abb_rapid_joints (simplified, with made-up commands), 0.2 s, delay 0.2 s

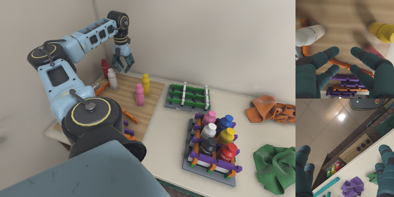R joints -8 126 23 119 -53 83 127, 378 -284 1163, 0 0 -100, 0 100 0, 112, tips 19 -66 131, 19 66 131, -19 66 131, -19 -66 131. L joints 86 108 -78 82 -91 99 -72, 266 667 1072, -1 1 -100, 69 -72 -2, 18, tips 18 17 131, 19 -17 131, -19 -18 131, -19 17 131. Torso joints 750. Base. Head 62 45. Camera 90 73 1453, 33 62 -71, 88 -47 0
T_ROB_R: MoveAbsJ [-8.3,126.3,23.3,119.0,-52.6,82.8,126.9], v10, fine, tool0;
T_ROB_R: g_MoveTo 111.7;
T_ROB_R: Set_thumb [18.6,-65.8,131.2];
T_ROB_R: Set_index [18.6,65.7,131.2];
T_ROB_R: Set_middle [-18.6,65.7,131.2];
T_ROB_R: Set_ring [-18.6,-65.7,131.2];
T_ROB_L: MoveAbsJ [85.7,108.5,-77.7,82.1,-90.7,98.6,-72.5], v10, fine, tool0;
T_ROB_L: g_MoveTo 18.1;
T_ROB_L: Set_thumb [18.3,17.3,131.0];
T_ROB_L: Set_index [18.6,-17.0,131.1];
T_ROB_L: Set_middle [-18.6,-17.5,131.2];
T_ROB_L: Set_ring [-18.6,17.4,130.8];
Set_torso [750.4];
Set_base [0.0,0.0,0.0];
Set_head [62.0,45.0];

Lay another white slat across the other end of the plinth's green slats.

T_ROB_R: MoveAbsJ [-8.4,126.4,23.3,118.9,-52.6,82.8,126.9], v10, fine, tool0;
T_ROB_L: MoveAbsJ [83.5,112.4,-76.8,67.8,-91.4,97.7,-91.1], v300, fine, tool0;
T_ROB_L: g_MoveTo 18.6;
T_ROB_L: Set_thumb [18.3,17.1,130.9];
T_ROB_L: Set_index [18.6,-17.3,131.2];
T_ROB_L: Set_middle [-18.6,-17.0,130.7];
T_ROB_L: Set_ring [-18.6,17.0,131.6];
